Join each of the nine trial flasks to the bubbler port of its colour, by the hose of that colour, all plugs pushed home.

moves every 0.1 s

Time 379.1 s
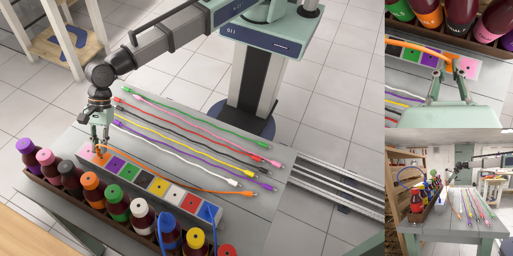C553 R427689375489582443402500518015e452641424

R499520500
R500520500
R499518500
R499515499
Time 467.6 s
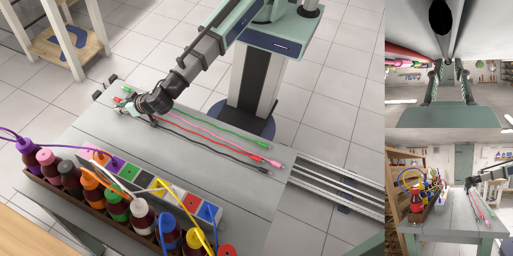C553 R431709435428557539453500412027e488669430

hold
hold
hold
hold
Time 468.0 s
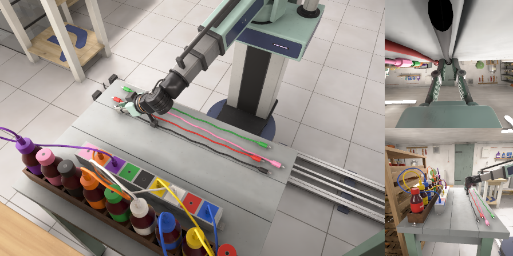C553 R431709435428558539453500412015e488668430

hold
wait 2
R500492500
R500482499499501500500
R498467496495504498500
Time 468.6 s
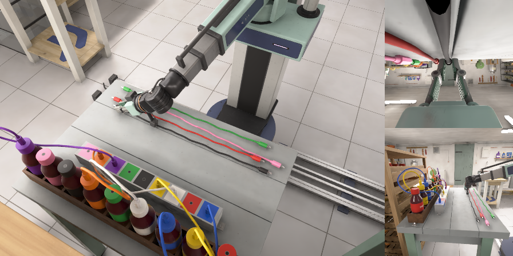C553 R431707435428558539453500412015e488667430

R496457490489507495500
R490453478482512492500
R485456465476515489500
R479464454473518487500
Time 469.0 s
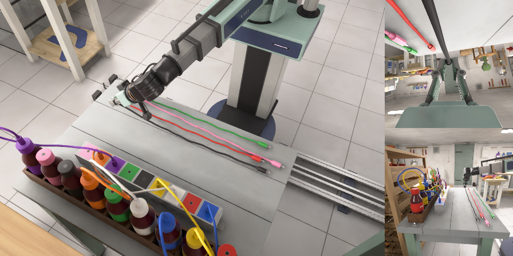C553 R429693429437569535443490419015e481650427

R477471447471519486500
R479475442470519485500
R484478439470519485500
R495480438470519485500
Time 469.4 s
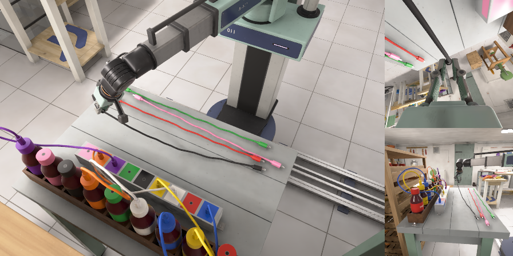C553 R422684411457588520424477439015e464633417

R508483438470519486500
R524488441470519486500
R536492446470519486500
R547496452470519485500
